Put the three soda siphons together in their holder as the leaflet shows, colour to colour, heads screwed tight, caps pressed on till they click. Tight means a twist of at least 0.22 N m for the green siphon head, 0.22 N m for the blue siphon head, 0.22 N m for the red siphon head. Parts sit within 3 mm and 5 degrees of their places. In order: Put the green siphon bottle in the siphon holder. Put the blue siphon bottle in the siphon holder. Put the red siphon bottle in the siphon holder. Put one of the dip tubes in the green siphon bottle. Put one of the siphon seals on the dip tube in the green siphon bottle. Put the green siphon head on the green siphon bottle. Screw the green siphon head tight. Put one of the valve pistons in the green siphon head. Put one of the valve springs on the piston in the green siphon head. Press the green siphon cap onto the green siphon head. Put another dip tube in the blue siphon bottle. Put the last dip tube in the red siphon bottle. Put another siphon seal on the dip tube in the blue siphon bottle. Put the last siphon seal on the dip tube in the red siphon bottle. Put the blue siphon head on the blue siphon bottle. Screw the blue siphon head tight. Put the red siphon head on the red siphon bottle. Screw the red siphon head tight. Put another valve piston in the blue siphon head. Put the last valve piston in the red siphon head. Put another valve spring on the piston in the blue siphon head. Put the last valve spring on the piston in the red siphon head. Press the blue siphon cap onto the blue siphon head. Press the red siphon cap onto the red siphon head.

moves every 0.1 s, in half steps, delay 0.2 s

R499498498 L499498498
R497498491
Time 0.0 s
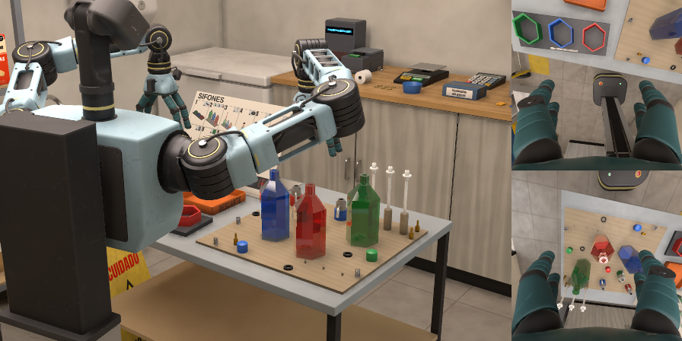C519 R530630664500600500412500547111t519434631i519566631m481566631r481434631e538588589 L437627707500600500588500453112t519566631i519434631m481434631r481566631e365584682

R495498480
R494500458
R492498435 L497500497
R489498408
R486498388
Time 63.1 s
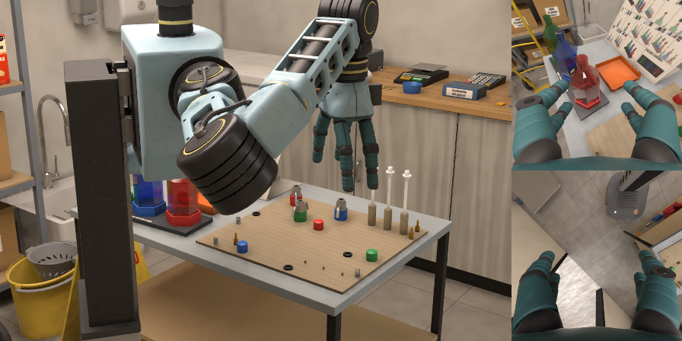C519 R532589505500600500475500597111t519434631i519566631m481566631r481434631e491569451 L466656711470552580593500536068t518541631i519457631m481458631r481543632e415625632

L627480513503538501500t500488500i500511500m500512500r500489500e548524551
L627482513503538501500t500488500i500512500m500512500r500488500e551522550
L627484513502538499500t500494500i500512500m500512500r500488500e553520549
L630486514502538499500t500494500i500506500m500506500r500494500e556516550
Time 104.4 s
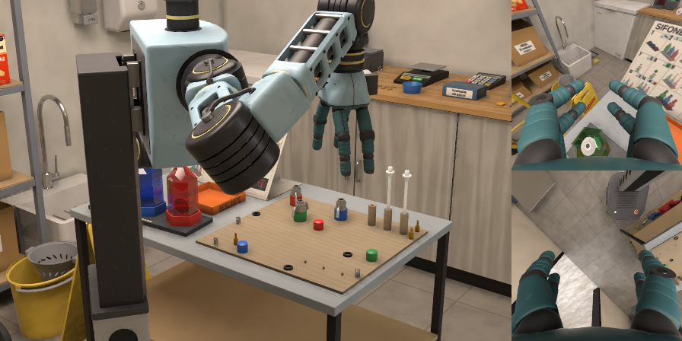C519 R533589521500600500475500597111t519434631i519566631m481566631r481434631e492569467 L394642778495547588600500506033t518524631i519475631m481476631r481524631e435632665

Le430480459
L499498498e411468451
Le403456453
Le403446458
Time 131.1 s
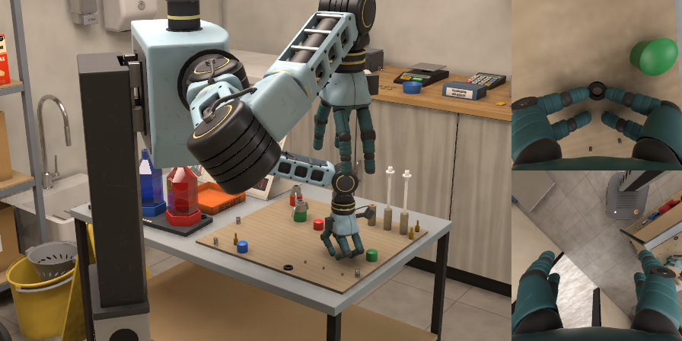C519 R533589521500600500475500597111t519434631i519566631m481566631r481434631e492569467 L552709672500600500543500410018t519517609i519483609m481487609r481512609e480629670

Lm500505500r500495500
Lm500505500r500495500
Lt500498499i500502499m500501499r500499499
Lt500497498i500505497m500502497r500498497
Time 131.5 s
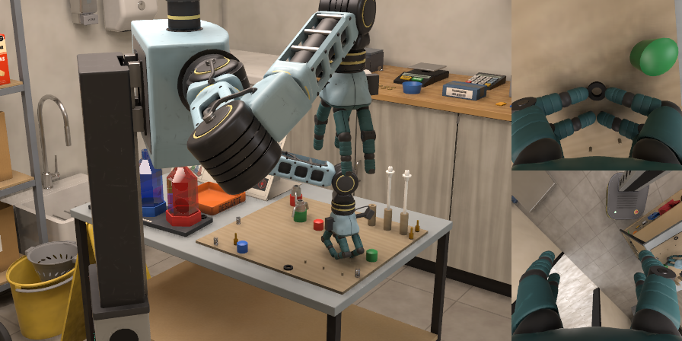C519 R533589521500600500475500597111t519434631i519566631m481566631r481434631e492569467 L552710672500600500543500410018t519517609i519483609m481492609r481507609e480629670

Lm500502497
Lt500497499i500505498m500503498r500497498
Lm500503498
Li500503499
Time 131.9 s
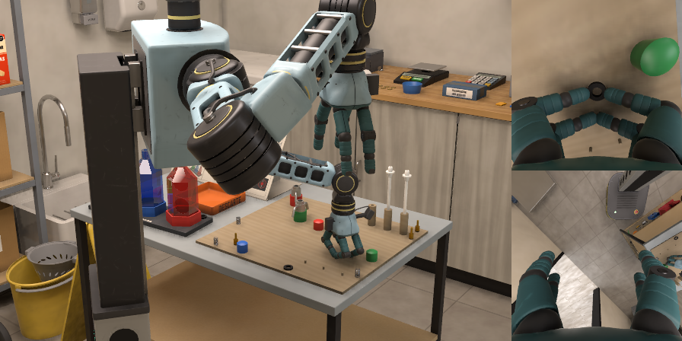C519 R533589521500600500475500597111t519434631i519566631m481566631r481434631e492569467 L552710672500600500543500410014t519515608i519485608m481493608r481506608e480629670

hold
Li500503499
hold
hold
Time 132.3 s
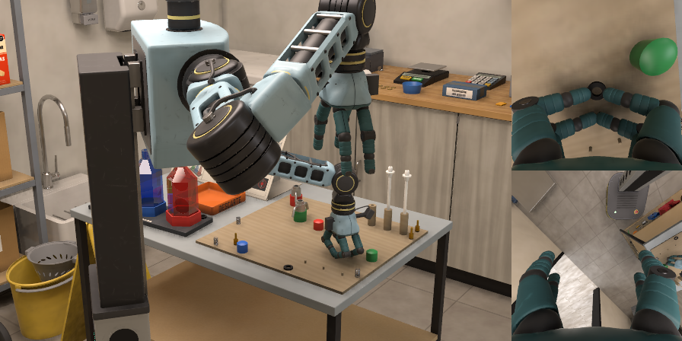C519 R533589521500600500475500597111t519434631i519566631m481566631r481434631e492569467 L552709672500600500543500410012t519514608i519486608m481493608r481506608e480629670

hold
hold
hold
hold
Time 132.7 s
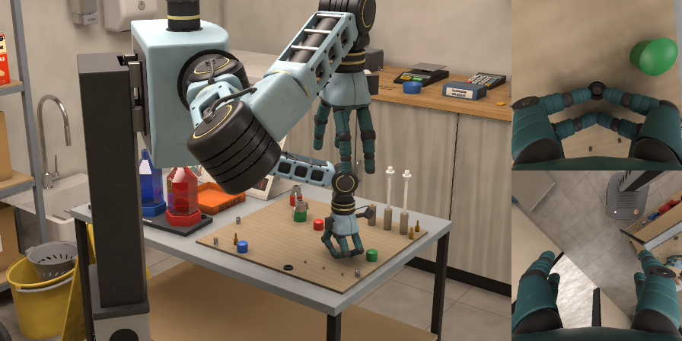C519 R533589521500600500475500597111t519434631i519566631m481566631r481434631e492569467 L552709672500600500543500410012t519514608i519486608m481493608r481506608e480629670

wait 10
L498498501
L496494501
L496486501
L498482501t500498499m500504498r500497498
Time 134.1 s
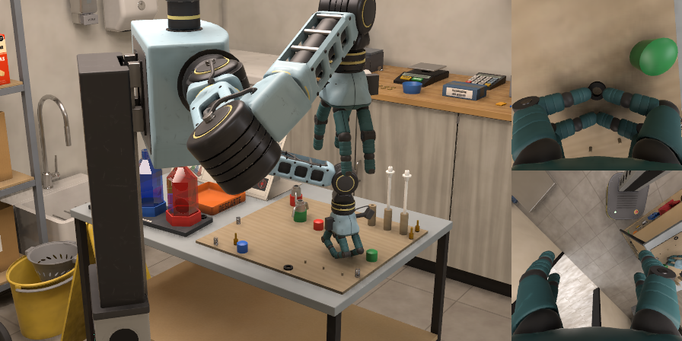C519 R533589521500600500475500597111t519434631i519566631m481566631r481434631e492569467 L552709672500600500543500410012t519514608i519486608m481493608r481506608e480629670

L498480501
L497482499
L498486501
hold
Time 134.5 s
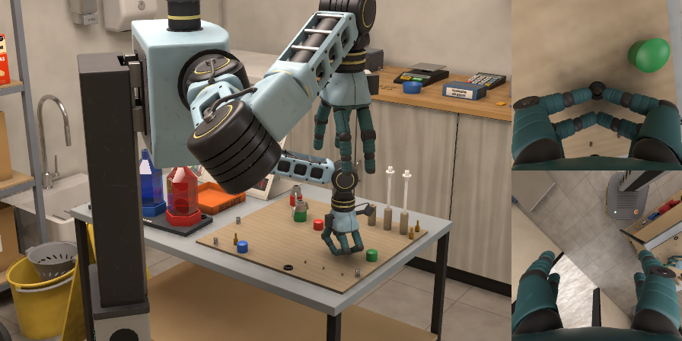C519 R533589521500600500475500597111t519434631i519566631m481566631r481434631e492569467 L552707672500600500543500410011t519514608i519487608m481494608r481506608e478629671

hold
hold
L489494504500496500500
L476488510500492500500
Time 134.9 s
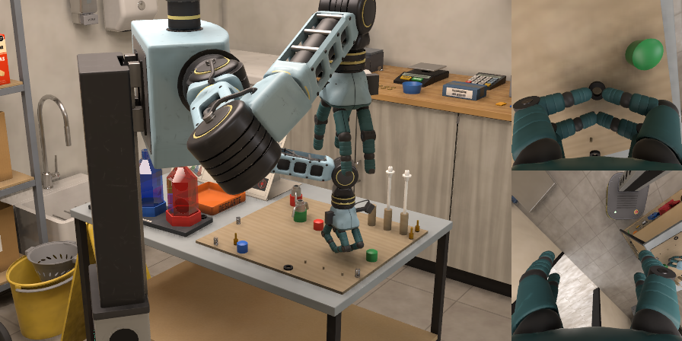C519 R533589521500600500475500597111t519434631i519566631m481566631r481434631e492569467 L552705672500600500543500410011t519514608i519487608m481494608r481506608e478629671

L454478520500486500500
L435470531500480500500
L415460540500472500500
L401452550500466500500r500496498e398500536
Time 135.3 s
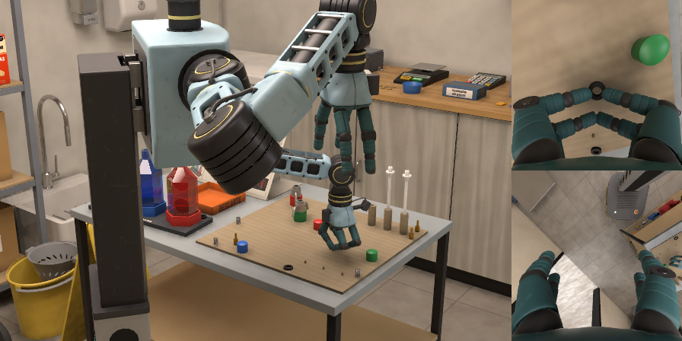C519 R533589521500600500475500597111t519434631i519566631m481566631r481434631e492569467 L548703674500600500547500412011t519514608i519487608m481494608r481506608e471631674

L393448552500464500500i500502499e392492536
L389446553501464502500
L389446553499462503500
L390446555499462503500
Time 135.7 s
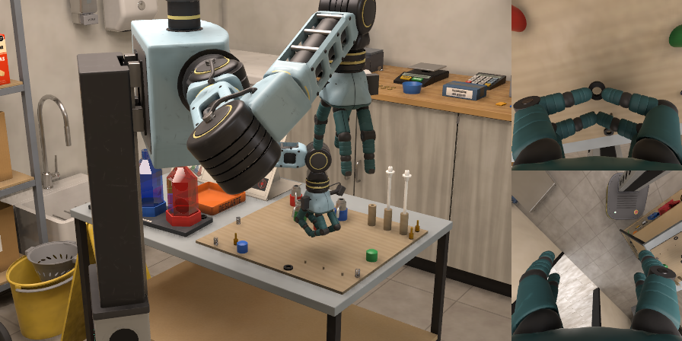C519 R533589521500600500475500597111t519434631i519566631m481566631r481434631e492569467 L532695682501600500563499422010t519513608i519487608m481494608r481506608e453630680

L390446555499462503500
L390446555501462502500
L390446555501462502500
L390446555501462502500
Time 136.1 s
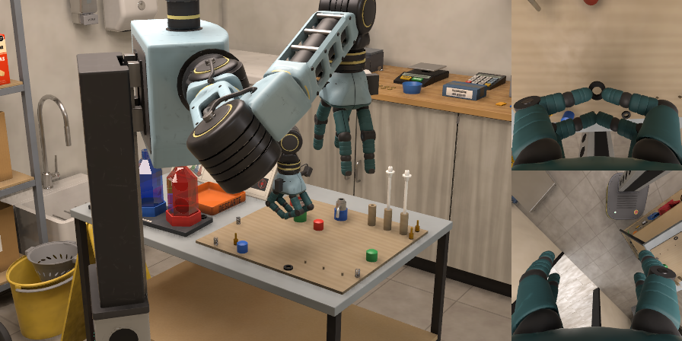C519 R533589522500600500475500597111t519434631i519566631m481566631r481434631e492569467 L515686691501600500578499437010t519513608i519487608m481494609r481506608e436626682

L390446555501464502500
L390446555499464503500e421462479
L390446555499462503500
L391444557499462503500
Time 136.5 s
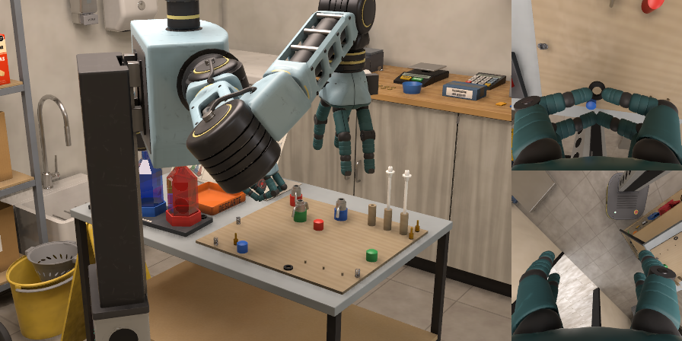C519 R533589522500600500475500597111t519434631i519566631m481566631r481434631e492569467 L499678699502600500588499453010t519513608i519487608m481494609r481506608e424622680

L391446557501462502500
L391446557501462504500
L391448557501462504500
L391448557501462502500
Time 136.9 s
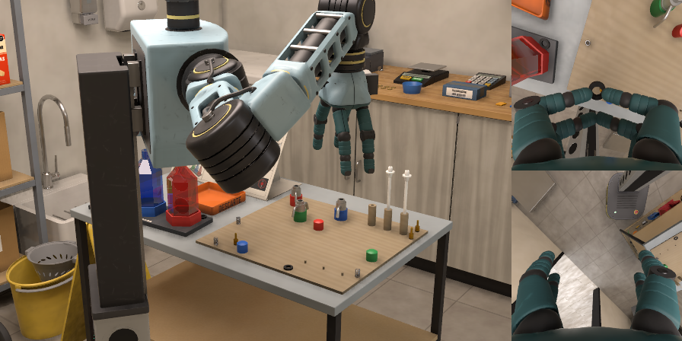C519 R533589522500600500475500597111t519434631i519566631m481566631r481434631e492569467 L479668710502600499597498476010t519513608i519487608m481494609r481506608e411615672

L391450557501462502500e469478473
L390454560501462502500e474478480
L388462562501462502500
L386472563499460503500
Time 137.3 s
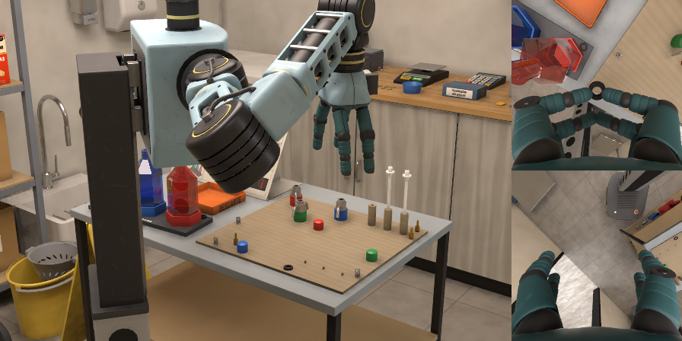C519 R533589522500600500475500597111t519434631i519566631m481566631r481434631e492569467 L462659719501600500600499497010t519513608i519487608m481494609r481506608e405612667

L384482562499460503500
L385488564501458502500
L383492564501458502500
L383494564501458502500e491484516
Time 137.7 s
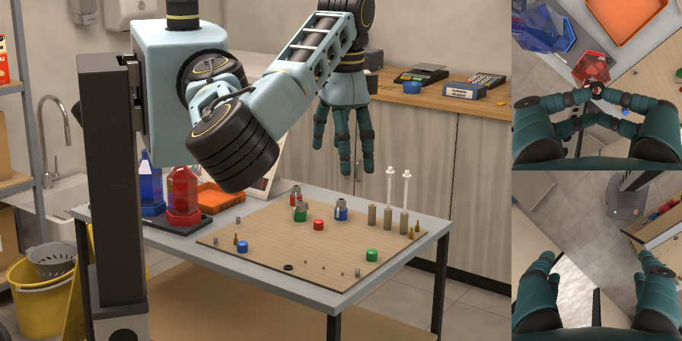C519 R533589522500600500475500597111t519434631i519566631m481566631r481434631e492569467 L443654730501600499598499519010t519513608i519487608m481494609r481506608e403610666

L383494564501460502500
L381496565501460502500i500502499
L383496566501460502500
L385496566501460502500
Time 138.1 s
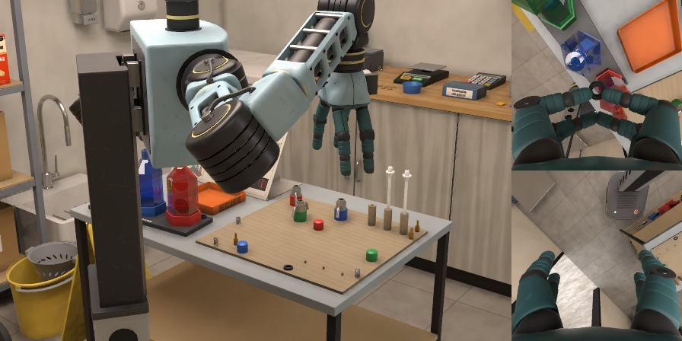C519 R533589522500600500475500597111t519434631i519566631m481566631r481434631e492569467 L424653741501600499591499541010t519513608i519487608m481494609r481506608e402607670

L394496560501462504500
L406496552503466503500
L428496538503474503500
L452498525503484501500
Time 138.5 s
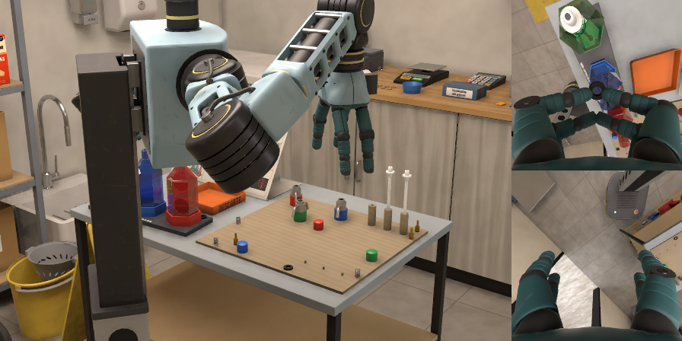C519 R533589522500600500475500597111t519434631i519566631m481566631r481434631e492569467 L406653752501600499580500561010t519513608i519487608m481494609r481506608e403604678

L473498514501490502500
L486500507
hold
L496500501
